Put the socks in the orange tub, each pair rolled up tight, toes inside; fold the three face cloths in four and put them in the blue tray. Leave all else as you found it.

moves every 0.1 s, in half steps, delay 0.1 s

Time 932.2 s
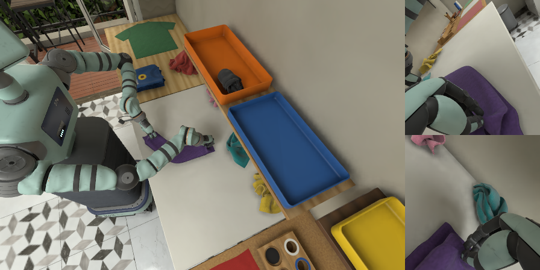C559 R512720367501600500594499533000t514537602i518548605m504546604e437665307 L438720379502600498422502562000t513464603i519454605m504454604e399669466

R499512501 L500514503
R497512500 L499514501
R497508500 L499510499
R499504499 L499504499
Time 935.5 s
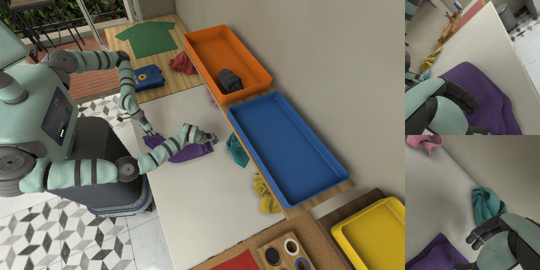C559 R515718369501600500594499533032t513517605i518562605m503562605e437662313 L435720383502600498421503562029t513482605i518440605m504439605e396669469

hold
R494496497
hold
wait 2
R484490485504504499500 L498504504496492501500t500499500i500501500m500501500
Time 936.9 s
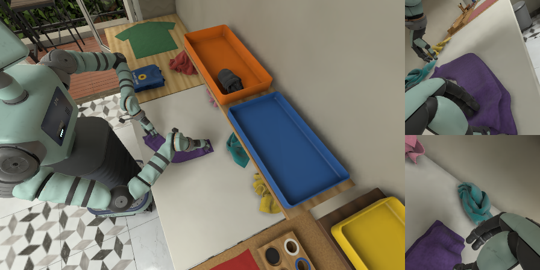C559 R503712358506599516598492517032t513517605i518562605m503562605e433673287 L435725385500599490414505551026t513480605i518442605m504441605e390673470

R449492479513514496500 L499504499
R447496481513516496500
R447498481513516496500e466530469 Lt500498500i500501500m500502501
R447498481513516496500e463530469 Lt501492498i500504499m500501500
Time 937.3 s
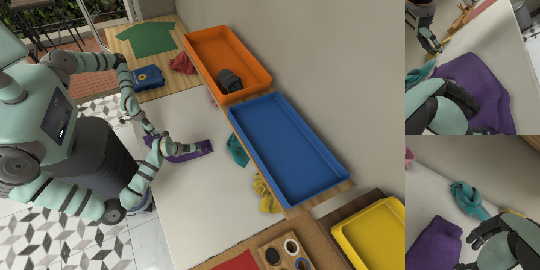C559 R493710354511596524599488506032t513517605i518562605m503562605e425680278 L435725385500600490414505551026t513480605i518442605m504442605e390673470

R447496481513516496500e459532473 L501502499501500501500t501485496i500509498m500504499
R446496482514516495500e456534478 L503502497t502481494i500512497m500506498
R444496480514516495500e453534481 L503500497
R446498479513516496500e451532482 Li499507498m500504499
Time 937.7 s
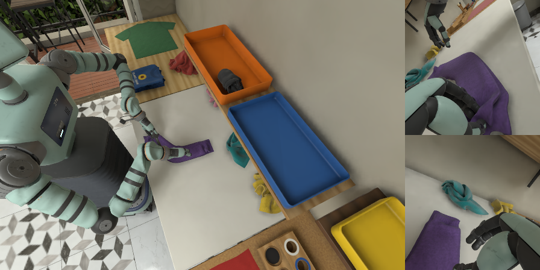C559 R481710350518593533598484492032t513517605i518562605m503562605e416687272 L436726384500600490414505551007t514467602i518449604m504446604e390673470

R444498483512516495500e450530486 L500498497t500493498
R437498493509514495500 L502498496500500503500i499507498m500503500
R431500501506512495500 L503498497t501492497i500507498
R427500507506510495500 L503498497t501491497i500508498m500503500
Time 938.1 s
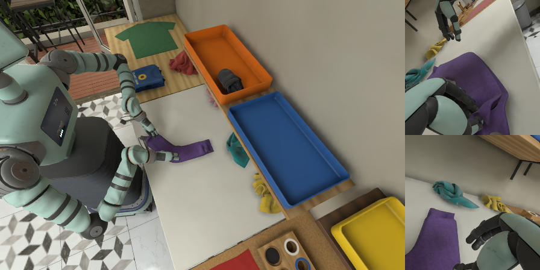C559 R469710347525589538596482479032t513517605i518562605m503562605e404694269 L437726384499600491414504551002t513464601i517451604m504449603e391673469

R427502509506510495500e447530510 L503498497
R427502507506510495500e447526510 L503500497i500509497m500503500
R427502507506510495500e443526512 L503500497t501489496
R427502507506510495500e441524513 L503498497501500501500i500509497
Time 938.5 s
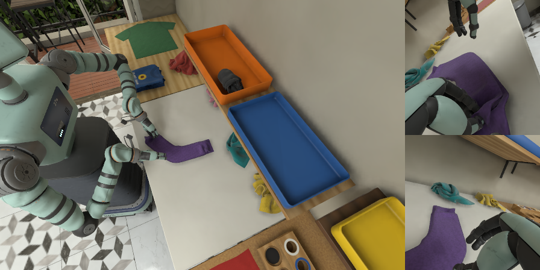C559 R453710349532586540593479470032t513517605i518562605m503562605e392701271 L438726383498600490414504551001t514465602i517451604m504451603e392673469

R427500507506510495500e441520513 L503500497m500503500
R427500507506510495500e440516511 Lt501488495i499510496m500503499
R432502508504510496500e444512510 Lm500503499
R457500504503506497500
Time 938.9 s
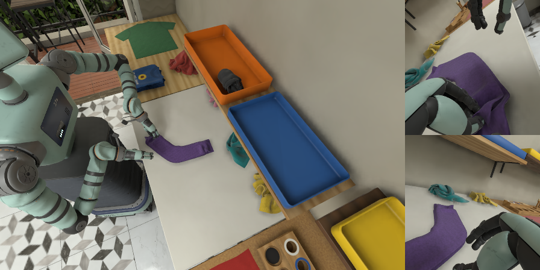C559 R438710350539582541589476462032t513517605i518562605m503562605e378706274 L438725383498600491414503551001t514465602i518451604m504452604e393673468

L499498499501500501500
L503492497504500510500
L507486496508500520500
L507482496509500524500
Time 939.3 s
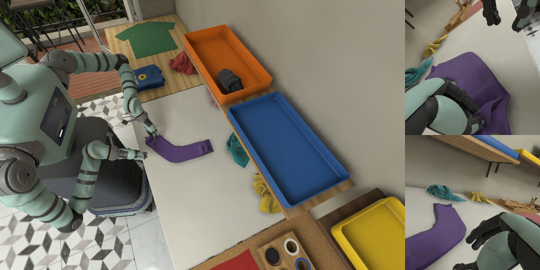C559 R432711351541581541588476459032t513517605i518562605m503562605e374706275 L438725383495600492414499551001t514465602i517451604m503452604e395672467

R497498500 L506482495510500523500
L502486496505500514500
L499492499503500506500
hold
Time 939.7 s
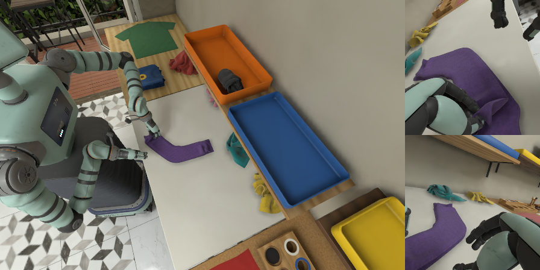C559 R433711351541581541588476459032t513517605i518562605m503562605e374707275 L439722382479598498415483550001t514465602i517451604m503452604e403667464

hold
L499498499
hold
R500498500 L499498499
R500500500 L499498499
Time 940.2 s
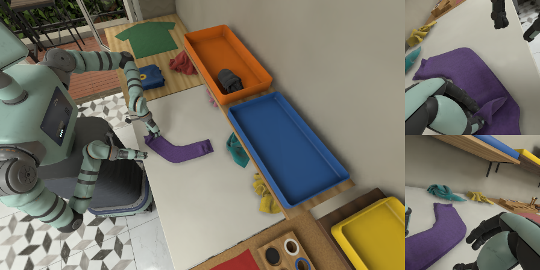C559 R433711351541581541588476459032t513517605i518562605m503562605e374707275 L439722382479598499415482550001t514465602i517451604m503452604e404666464

L499498499
hold
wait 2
L500502497503502500500
L503508494504504502500
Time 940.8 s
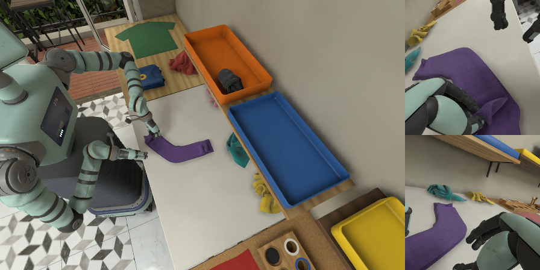C559 R433711351541581541588476459032t513517605i518562605m503562605e374707275 L440722382479598499415482550001t514465602i517451604m503452604e404666464

L502510493506504500500i500510496
L502508493506502500500
L500502497
L494498500501500501500t501488495
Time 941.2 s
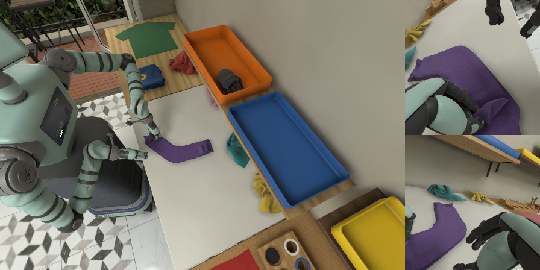C559 R433711351541581541588476459032t513517605i518562605m503562605e374707275 L440725381478598503417480551001t514465602i518452604m503452604e406667461

L493496501t500492497i499507497m500502499
L494496503501502501500t499502501i500501500m500498501
L494496503t499509502i500496501m500495501
L493498501501500501500t499510502i500495501m500495501
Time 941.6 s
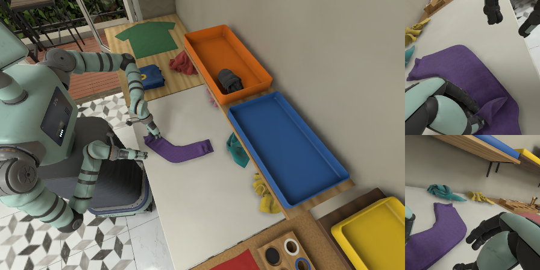C559 R433711351541581541588476459032t513517605i518562605m503562605e374707275 L439724381477597504417478552002t513465603i517451604m503451604e406667462

L493498501t500511501i500492501m500494501
L493496501t500505501i500497501m500497501
L494496503501500501500t500506500i500493500m500492501
L494498503t500502500i500495500m500495501
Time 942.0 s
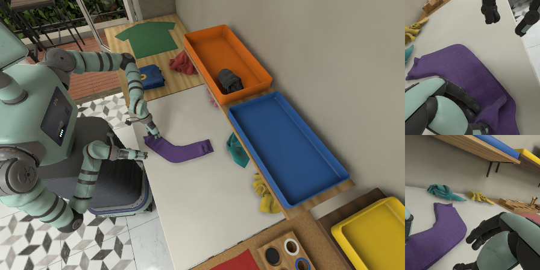C559 R433711351541581541588476459032t513517605i518562605m503562605e374706275 L438724382476597504417478551018t513476604i517446605m503446605e406667462

L493498501t500505500i500491499m500491500
L494498500501500501500t500504500i500492500m500491500
L497498500i501493500
hold
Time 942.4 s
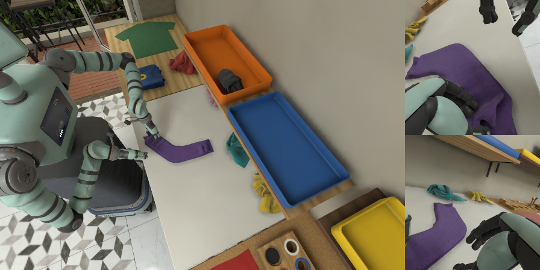C559 R433711351541581541588476459032t513517605i518562605m503562605e374706275 L437724382476597505417476551029t513481605i517439605m503439605e406666462

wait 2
Li500499500
L499500501499500499500i500500501m500500501
L497500500493498490500t500496499i499500500m500499500
L497500500488498481500t501490498i499504499m500501500
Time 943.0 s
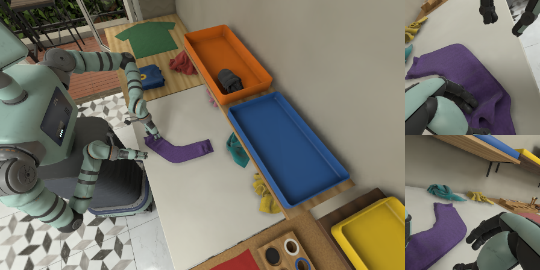C559 R433711351541581541588476459032t513517605i518562605m503562605e374706275 L437724382476597505417477551034t512482604i518436605m504436605e405666463

L497500500486498475500t501500500i500503500m500503500e462520521
L497500500484498474500t500497500i500504500m500501500
L497500500484498474500t500505501i500500501m500501501
L497500500486498475500t500499500i500501500
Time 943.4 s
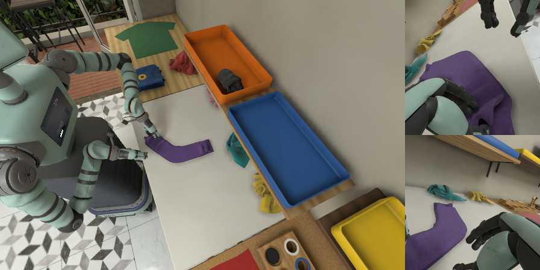C559 R433711351541581541588476459032t513517605i518562605m503562605e374707275 L438724382492600494414496551027t513478604i518440605m504439605e398670467

L497502500492498485500t500503500m500502500
L499502499497498494500t500502500m500502500
L499502499
L499502499
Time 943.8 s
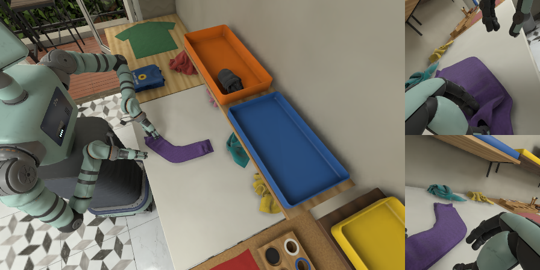C559 R433711351541581541588476459032t513517605i518562605m503562605e374707275 L438725382504599488414510550027t513480604i518440605m504440605e391674469

L497504500
L497506500
Lt500502501
Lt500500501i500501500m500501500
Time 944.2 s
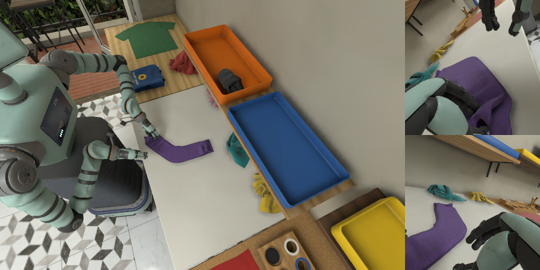C559 R433711351541581541588476459032t513517605i518562605m503562605e374707275 L438725382504599488414510550027t513480604i518441605m504440605e391675468

Lt500495499i500504499m500503499
L500506497499500499500t501486497i500510498m500506499
Lt502480494i500513497m500508498
L501504499499500496500i500511497
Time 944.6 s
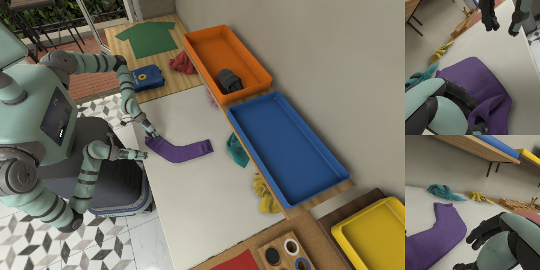C559 R433711351541581541588476459032t513517605i518562605m503562605e374707275 L438726382505599487414510550014t513472602i518447604m504444604e391675468

L501502499t501489496i500508498m500505499
L500500497499500499500t501493498m500504500
L500500497499500499500
L501500499i499507498m500503500
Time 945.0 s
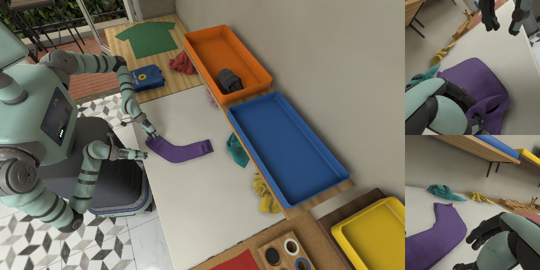C559 R433711351541581541588476459032t513517605i518562605m503562605e374707275 L439726381507599486414513550001t514464601i518451603m504450603e390676468

L501500499499500499500t500494498m500503500
Lt500492498m500503500
L500502497t501491497i500508498m500504500
L502502496t501489496i500509497m500504499
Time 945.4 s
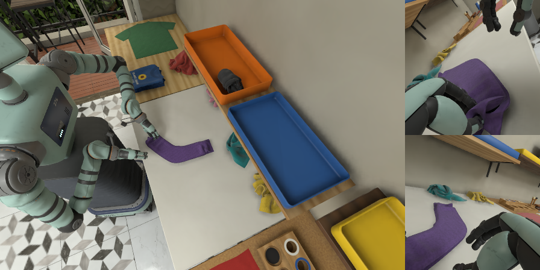C559 R433711351541581541588476459032t513517605i518562605m503562605e374707275 L439726381508599485414514550001t514465602i517451604m504451603e389676468

L503502497501500501500t501488495i500511496m500505499
L503502497503500503500t501487495
L502502496i499511496
L502502496501500504500t501486494
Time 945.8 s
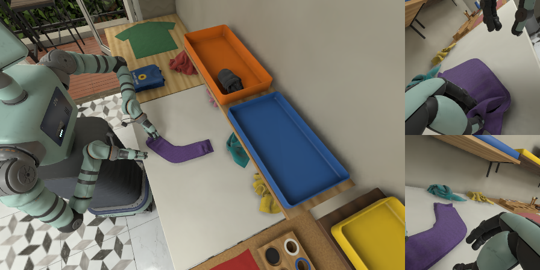C559 R433711351541581541588476459032t513517605i518562605m503562605e374707275 L440726381507599486414513550000t514465602i518452604m503452604e390676468

L503502497501500504500i499512496m500505499
L503502497t501485494i499512495
L501502499501500501500
Lm501505498
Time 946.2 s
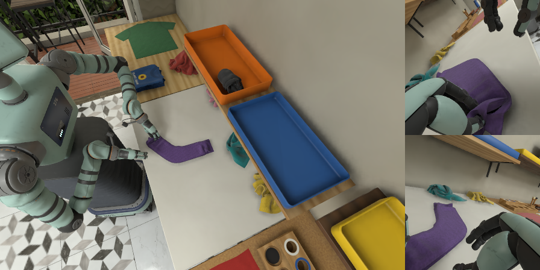C559 R433711351541581541588476459032t513517605i518562605m503562605e374707275 L441726380506599487414512550000t514465603i518453605m503453604e392676467

Lt501484493i499512495
L499502499501500501500
L500498497504500510500
L504492496506500519500
L504488496508500520500m500506498
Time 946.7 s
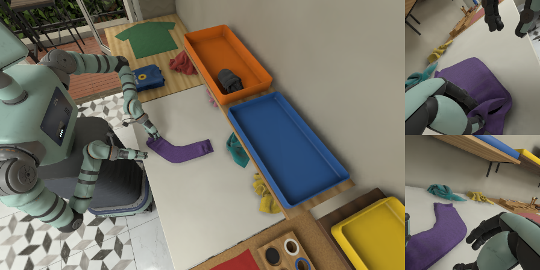C559 R433711351541581541588476459032t513517605i518562605m503562605e374707275 L441725380501599489414506550000t515465603i518452605m504453604e394675466

L504484496508500520500
L504484496509500522500
L503486494509502519500i498513495
L502490496505502512500
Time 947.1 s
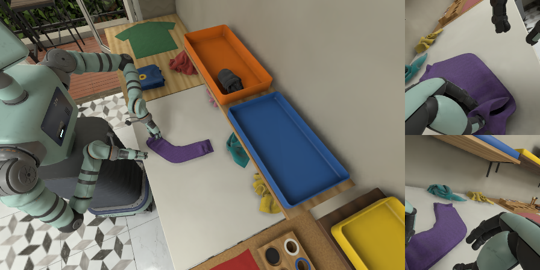C559 R433711351541581541588476459032t513517605i518562605m503562605e374707275 L442723380485599495414490550000t515466603i518453605m504453605e402669464

Lt501483493
Lm500506497
L497496500
L500496500501500501500t502482492i501513494
L507492496506498513500i501514494m500507497
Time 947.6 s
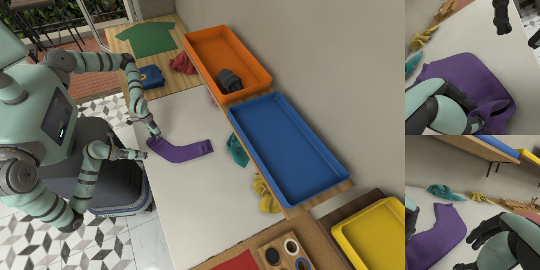C559 R433711351541581541588476459032t513517605i518562605m503562605e374707275 L442722379482598497415486551000t513466603i516453605m503454605e405667462

L513488491512498525500
L516486488513500529500
R500498500 L517484489514500530500
R504498504 L516484491514500530500
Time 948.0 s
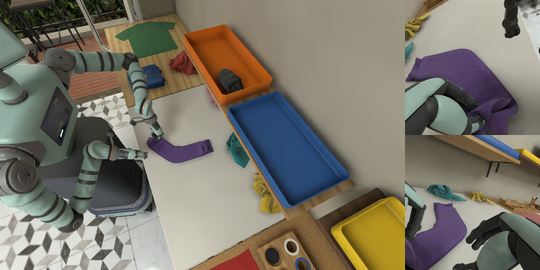C559 R433711351541581541588476459032t513517605i518562605m503562605e374707275 L444720378467594503418470549000t515466603i519453605m503455604e413663457

R507500507501502499500 L515486489516498529500
R508502509501504499500 L515492489513498526500
R511502509500506497500 L517496489509498522500
R511502512 L517500489509498519500
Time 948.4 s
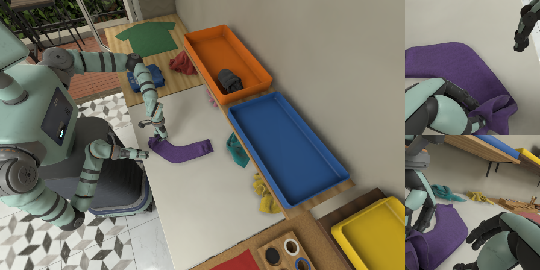C559 R435712353542581541587476458032t513517605i518562605m503562605e375707277 L447718376447584513427447543000t515466603i519453605m503455604e421657447

R509502510501504499500m500501500 L517504489510498520500
R511502509501504499500 L519502488510498520500
R511502509501504499500 L516502488509498519500
R509502510501504499500 L513506491508500517500
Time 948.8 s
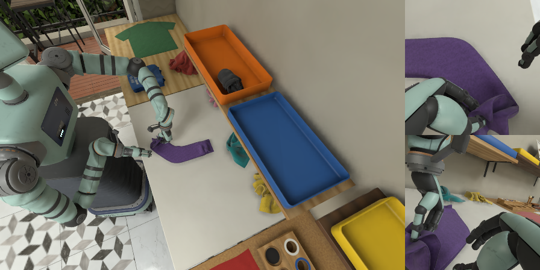C559 R437713355545580540585475455033t513517605i518562605m503562605e376708281 L451719374434573518436433538000t515466603i519454605m503455604e426655437

R509502510501504499500t500499500i500501500 L512510492508498515500
R509502510501504499500 L512512492506498513500
R509502510501504499500e514500512 L510510493505498512500
L504504496504500507500
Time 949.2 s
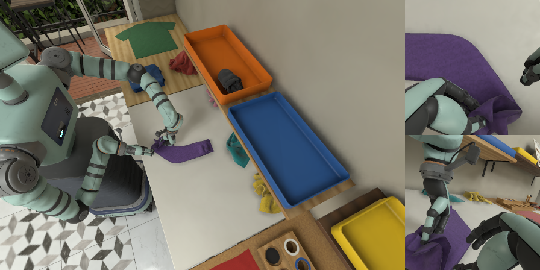C559 R440714357547579539584474452034t513516605i518562605m503563605e377708284 L454721372425563521444424533000t515466603i519454605m503455604e429656427

hold
hold
hold
L499498501
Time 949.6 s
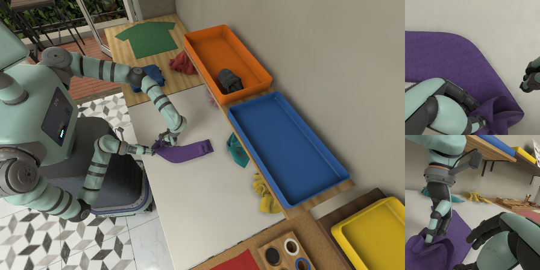C559 R441714358547579539583474451034t513516605i518563605m503563605e378708285 L455722372423560522447421531000t515466603i519454605m503455604e429656423

hold
R500498500
R500498503499500499500t500499500i500501500m500501500
R499500511493502495500
R499500520490502492500t500497500i500502500m500503500
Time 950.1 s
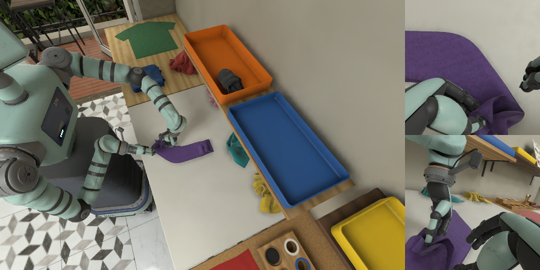C559 R441714358548579538583474451034t513516605i518563605m503563605e378708285 L455722372423560522447421531000t515466603i519454605m503455604e429657423

R499502523490502492500t500498500i500502500m500502500
R502502523490502495500t500497500i500503500m500503500
R503502521489502494500
R500502521490502492500t500497500i500503500m500503500
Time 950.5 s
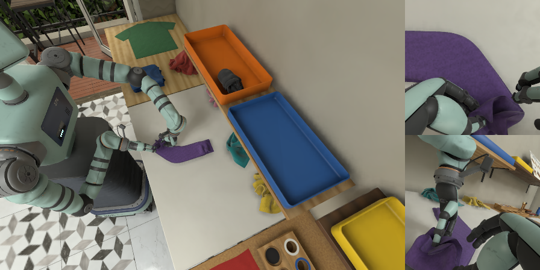C559 R442715362552579532581466452039t513513605i518565605m503565605e379709291 L455722372423560522447421531000t515466603i519454605m503455604e429657423

R500502521490502492500
R501502518490502495500t500498500i500502500m500502500
R502508511496500501500
R507512505501500507500t500498500i500502500m500501500
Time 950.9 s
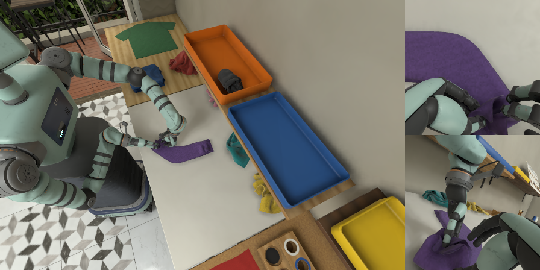C559 R443716367556579524578459453045t513511605i518568605m503568605e380709297 L455722372423560522447421531000t515466603i519454605m503455604e429657423

R507514502502502511500i500501500e508498506
R506514500502502511500i500501500m500501500
R507514499502500511500i500501500m500501500
R506512497504500513500t500499500m500502500
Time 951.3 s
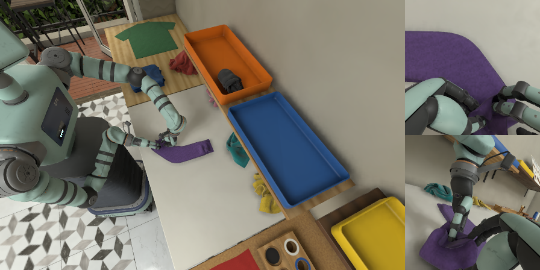C559 R444720367551582525580465452047t512509605i518569605m503569605e381708298 L455722372423560522447421531000t515466603i519454605m503455604e429656423

R504510496505502512500i500501500m500501500
R503508497504502510500
R503506497504500507500
R501502499503500506500
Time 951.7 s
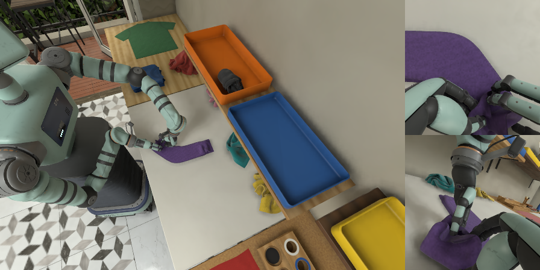C559 R445723367544586527583473451049t512509605i518570605m503570605e381709299 L455722372423560522447421531000t515466603i519454605m503455604e429656423

R501502499503500506500
R501502499
R500502497503500503500
R501504499503500503500
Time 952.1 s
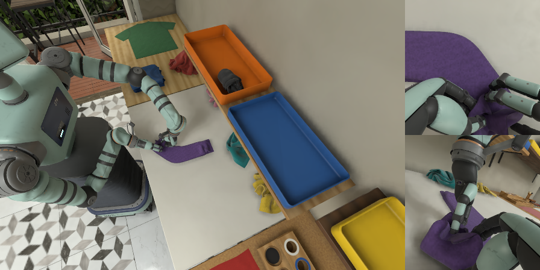C559 R446724367540587529584478450049t513508605i518570605m503570605e380709298 L455722372423560522447421531000t515466603i519454605m503455604e429656423

R500502500
R500502500
hold
hold
R499486499497500497500i500499500m500499500
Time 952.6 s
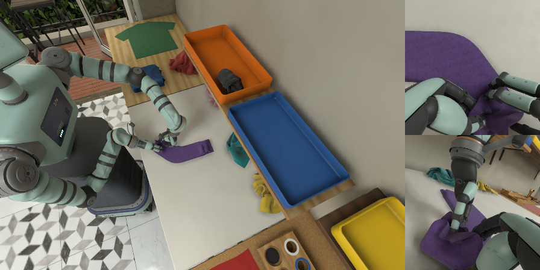C559 R446724367538587530584480450049t514509605i518570605m503570605e380709298 L455722372423560522447421531000t515466603i519454605m503455604e429657423

R496470496496500496500m501500500
R495462494497500494500t500505500i500497500m500498500
R493462495497500494500t500510499i500494500m500497500e504498502
R486468502496500493500t500501500i500499500m500499500
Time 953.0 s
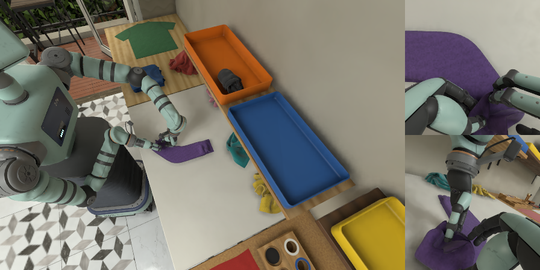C559 R446719366541587529584477451046t513510605i518568605m504569605e379709299 L455722372423560522447421531000t515466603i519454605m503455604e429657423

R477476510495500491500t500505500i500495500m500496500
R477486513496500493500t500497500i500501500m500499500
R482498513t500499500m500499500
R484504512497500497500i500502500
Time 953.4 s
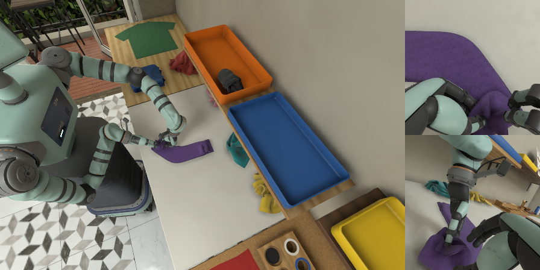C559 R442715368545585526582471451039t513514605i518565605m504567605e378709301 L455722372423560522447421531000t515466603i519454605m503455604e429656423

R484504509497500497500
R491508505
R501514501m500499500
R504516499
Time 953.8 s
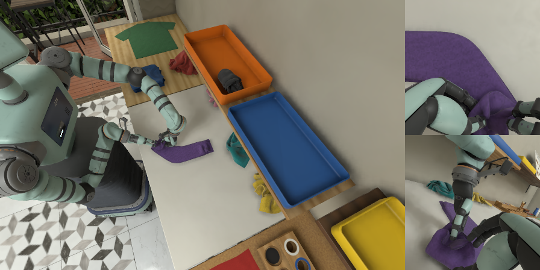C559 R440717369546585525582470452041t513513605i518567605m504567605e377709302 L455722372423560522447421531000t515466603i519454605m503455604e429656423

R506516497
R507514496
R510514493501500501500e515498489
R512512492503500503500e515498489
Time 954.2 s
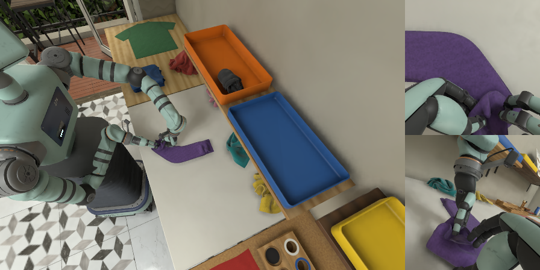C559 R442721369546585525582470452041t513513605i518567605m504566605e378709301 L455722372423560522447421531000t515466603i519454605m503455604e429656423

R510510493504500504500e512498492
R509508495
R507506496
R507504496
